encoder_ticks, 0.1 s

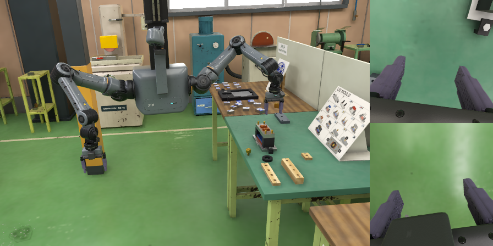R joints -36 127 8 124 -47 7 142, 363 -393 782, 0 0 -100, 0 -100 0, 94. L joints 30 136 -54 111 -62 31 -99, 185 647 943, 0 0 -100, -11 -99 0, 76. Torso joints 268. Base. Camera 1852 -91 1574, -93 11 -36, 14 99 -4
1638,3489,2134,3464,1519,2124,3659,94,2394,3597,1437,3316,1339,2400,917,76,268,0,0,2048

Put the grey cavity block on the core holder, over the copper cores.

1637,3489,2135,3464,1519,2124,3660,94,2411,3611,1343,3272,1372,2400,831,76,268,0,0,2048
